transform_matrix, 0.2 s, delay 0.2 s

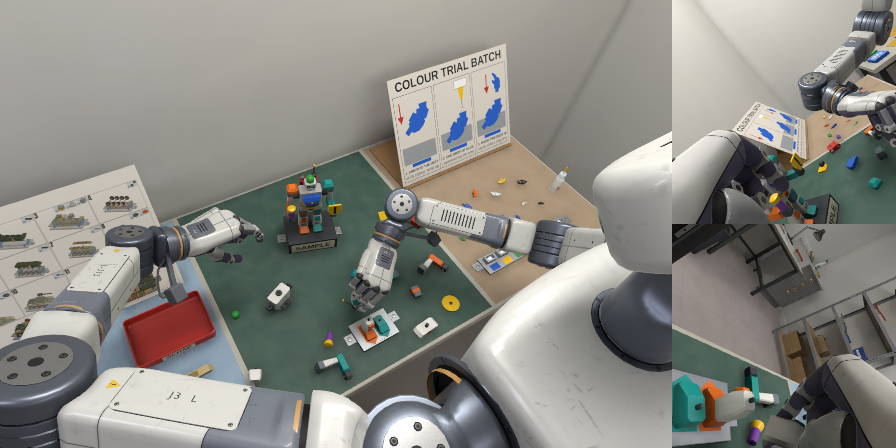R 400 20 87, 2 49 -87, -81 52 27, 7, tips 15 32 124, 15 63 125, 7 45 63, -10 43 56, -22 42 51. L 542 206 233, 5 -49 -87, -8 86 -49, 25, tips 15 -19 124, 15 -75 126, 6 -43 74, -10 -40 66, -21 -39 60. Base. Camera 40 340 960, 51 -34 -79, -50 -87 5
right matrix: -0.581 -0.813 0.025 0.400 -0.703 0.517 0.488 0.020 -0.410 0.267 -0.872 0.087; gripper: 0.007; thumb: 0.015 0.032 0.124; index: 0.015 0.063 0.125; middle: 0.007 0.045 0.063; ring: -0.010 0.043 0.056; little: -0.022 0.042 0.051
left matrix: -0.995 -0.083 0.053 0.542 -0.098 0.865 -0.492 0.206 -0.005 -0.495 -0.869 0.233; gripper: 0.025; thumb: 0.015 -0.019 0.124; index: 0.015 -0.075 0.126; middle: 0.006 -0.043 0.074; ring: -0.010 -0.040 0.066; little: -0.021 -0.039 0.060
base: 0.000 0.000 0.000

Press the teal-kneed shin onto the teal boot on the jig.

right matrix: -0.347 -0.937 0.041 0.387 -0.717 0.294 0.632 0.002 -0.604 0.190 -0.774 0.086; gripper: 0.000; thumb: 0.019 0.065 0.108; index: 0.022 0.029 0.108; ring: -0.011 0.042 0.057; little: -0.022 0.042 0.050
left matrix: -0.995 -0.083 0.052 0.542 -0.098 0.865 -0.492 0.206 -0.005 -0.495 -0.869 0.233; thumb: 0.015 -0.018 0.124
